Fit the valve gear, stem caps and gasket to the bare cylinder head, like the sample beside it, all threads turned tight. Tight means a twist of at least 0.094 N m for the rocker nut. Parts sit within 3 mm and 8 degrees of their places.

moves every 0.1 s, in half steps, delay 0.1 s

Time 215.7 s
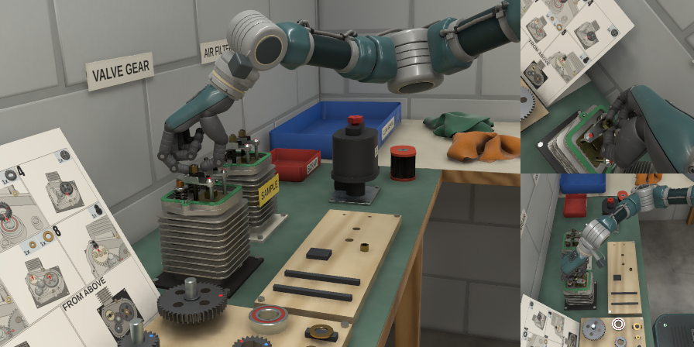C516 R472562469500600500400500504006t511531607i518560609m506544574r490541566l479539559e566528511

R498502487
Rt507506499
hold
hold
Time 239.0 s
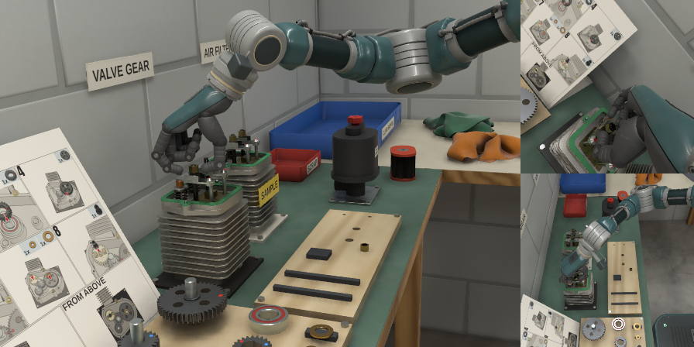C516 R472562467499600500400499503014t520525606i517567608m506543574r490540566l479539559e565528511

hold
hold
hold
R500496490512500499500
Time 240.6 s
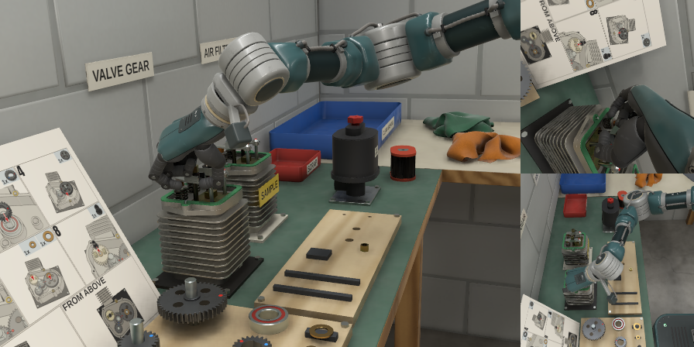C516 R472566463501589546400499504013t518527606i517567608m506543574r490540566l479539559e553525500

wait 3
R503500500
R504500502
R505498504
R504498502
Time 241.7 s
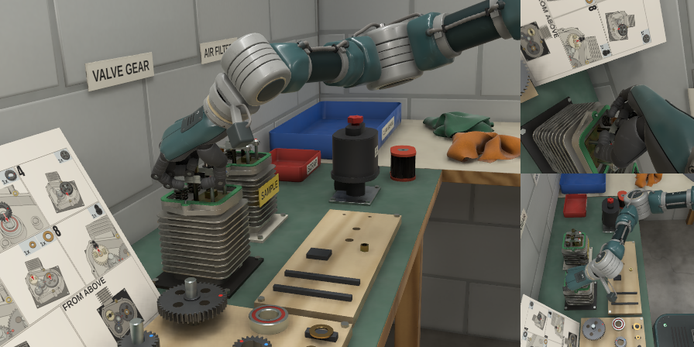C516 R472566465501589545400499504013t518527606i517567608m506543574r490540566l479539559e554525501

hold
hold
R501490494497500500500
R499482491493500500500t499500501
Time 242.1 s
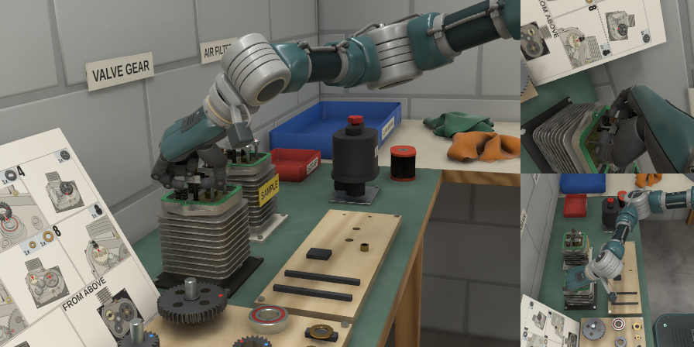C516 R472566465501589545400499504013t518527606i517567608m506543574r490540566l479539559e554525501

R499474496484500501500
R501474504477500502500
R502482513468500500500t500500499
R504492519464500501500
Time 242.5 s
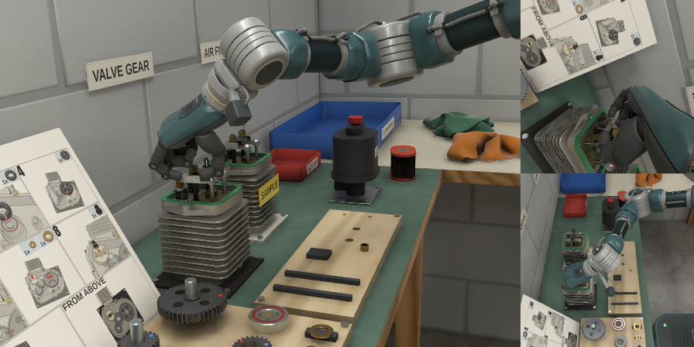C516 R472563464501592538400499504013t517527607i517567608m506543574r490540566l479539559e555524504

R502498523461500500500
R502498523462500502500
R501502516470500502500
R502506510478500500500
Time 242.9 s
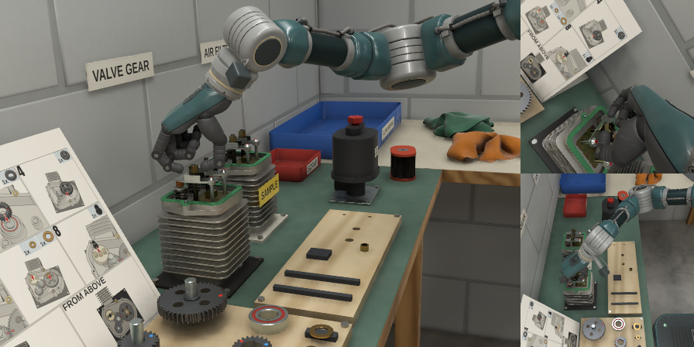C516 R472561467501599513400500504013t517527606i517567608m506543574r490540566l479539559e563527510

R501506502
hold
hold
hold
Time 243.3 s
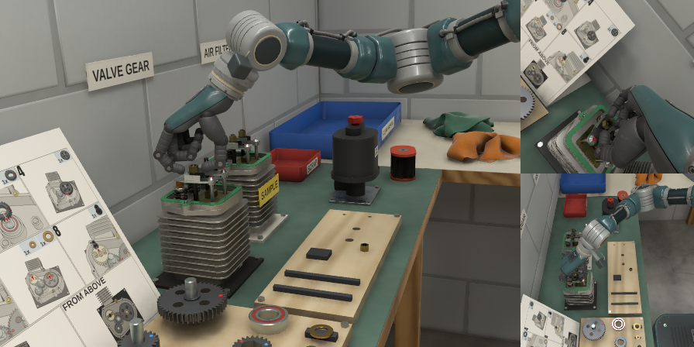C516 R472562469500600500400500504013t517527606i517567608m506543574r490540566l479539559e566528511

hold
R502498499500512500500
R502498499500524500500e495498496
R502498496500530500500
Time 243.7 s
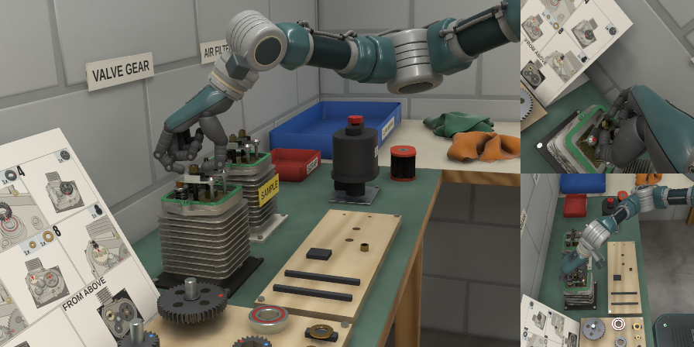C516 R472562469500600500400500509013t517527606i517567608m506543574r490540566l479539559e566528511

R502498496501526502500
R502500496501516502500
hold
R502498499500502500500
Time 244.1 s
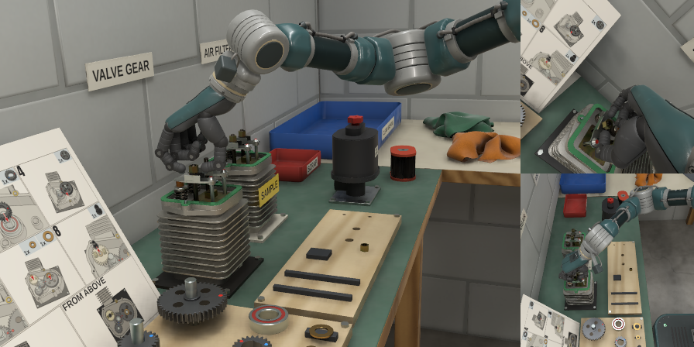C516 R472562469499600501403499524013t517527606i517567608m506543574r490540566l479539559e564529510

hold
R500498497t500502501i500497500
Rt501505501i501495500
Ri501495500
Rt500503500i500495500
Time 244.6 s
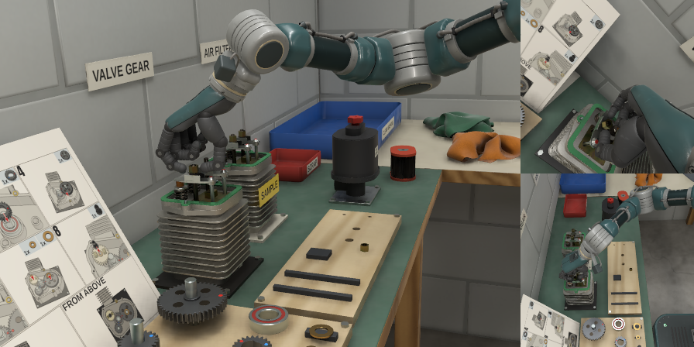C516 R472562469499600500403499525010t517529607i518564608m506543574r490540566l479539559e564529509

Ri500495500
Rt500501500i501495500
Rt500502500i501494500
Rt500504499i500499499
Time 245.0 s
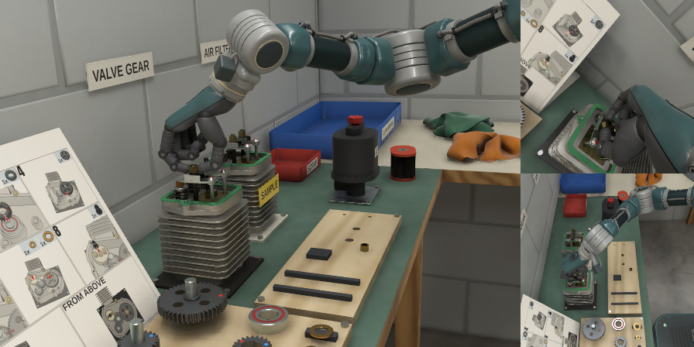C516 R472562469499600500403499525004t517532607i518559608m506543574r490540566l479539559e564529510

Rt500501498i500498498m500500499
Rt501503497i501496497m500500497r500500497l500500498
Rl501500497
Rm500500497r500500497
Rt500503499m500500497r500500497l501501498
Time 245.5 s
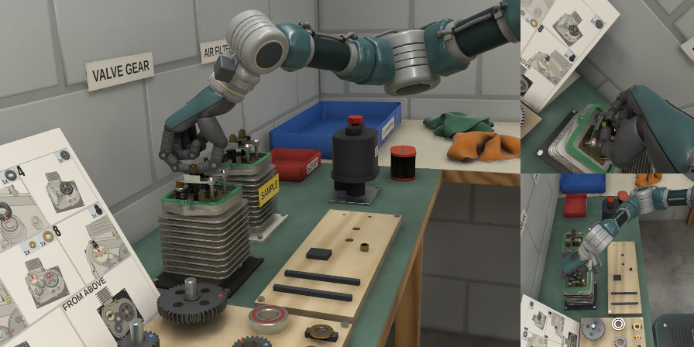C516 R472562469499600500403499525002t518533606i519557608m506543572r490540564l479539558e564529510

Rm500500497r500500497l500500498
Rm500500497l500500498
Rm500500497r500500497l500500498
hold
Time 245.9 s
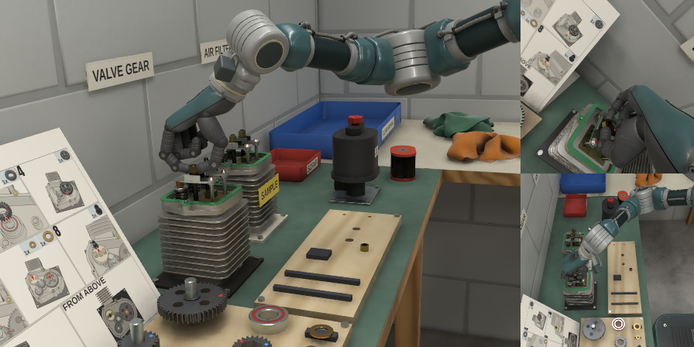C516 R472562469499600500403499525002t518534606i519557608m506543568r491540561l479540555e564529510

Rm500501497r499501498l500501498
hold
hold
Rr500502499l500501499
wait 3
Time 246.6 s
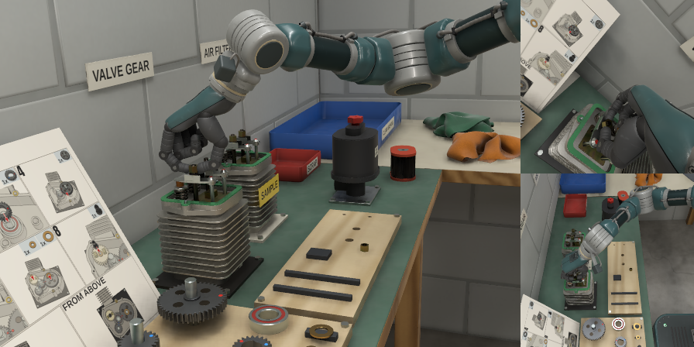C516 R472562469499600500403499525002t518534606i519557608m506544565r490541558l478541552e564529510

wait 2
Ri500499499m500500501r500500501l500500501
Rt500498500i500504500m500500502r500499502l500500502
Rt499498500i501505500m500500503r500499503l500499502
Rt496498500i504503500m500500503l501499502
Rt492500500i507499500m500500503r500500502
Rt491502500i509497500r500500502l501500502
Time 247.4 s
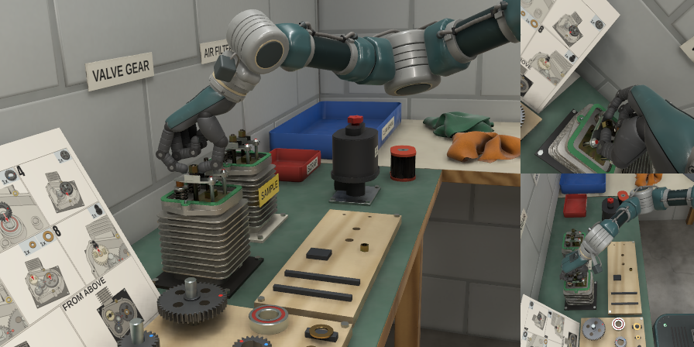C516 R472562469499600500403499525007t515532606i521562608m506544568r490541560l478541554e564529509

Rt493503500i505496500m500500502
Rt498504499i501495499l500500501
Rt503506499i497493498r500500501
Rt505507499i496493498m500500501
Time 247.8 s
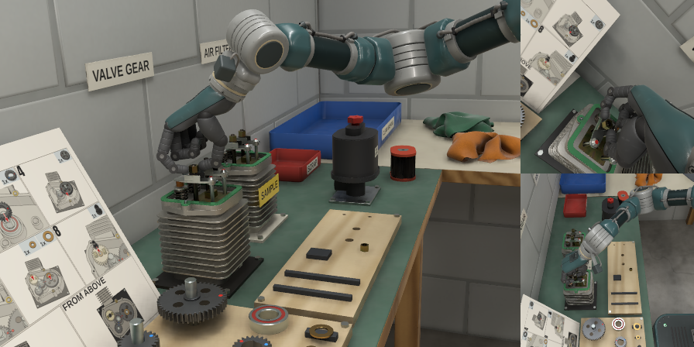C516 R472562469499600500403499525000t508535606i528557607m506544570r490541562l479541556e564529510

Rt505505500l500500501
Rt505503499r500500501
Rt505503498i497496498
Rt505503498i496497498
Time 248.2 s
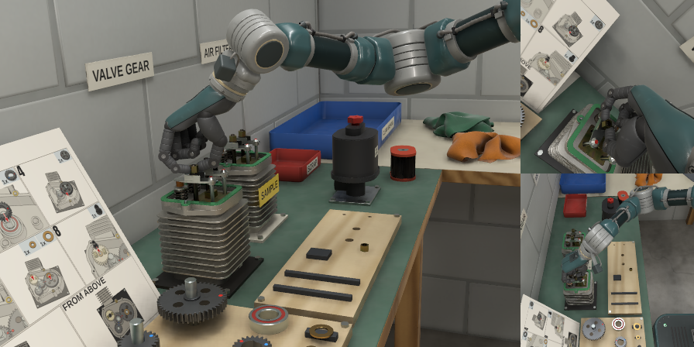C516 R472562469499600500403499525000t511536607i526555608m506544571r490541563l478540557e564529510

Rt506503498i496497498
Rt506503498i496497498m500500501
Rt506504497i496496497
Rt506505497
